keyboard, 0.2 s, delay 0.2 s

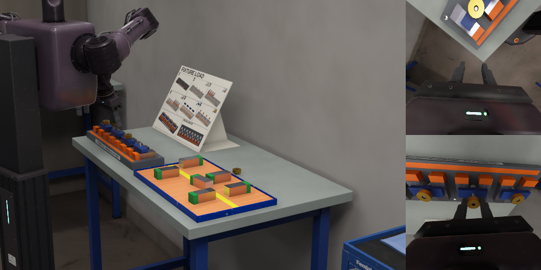R -342 664 2439, 23 96 18, -62 0 79, 29. L -498 653 2587, 0 100 0, -44 0 -90, 39. Base. Camera 744, 0 28 96, 100 0 0

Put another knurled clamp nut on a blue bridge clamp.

R> a1 f5 w1 x10
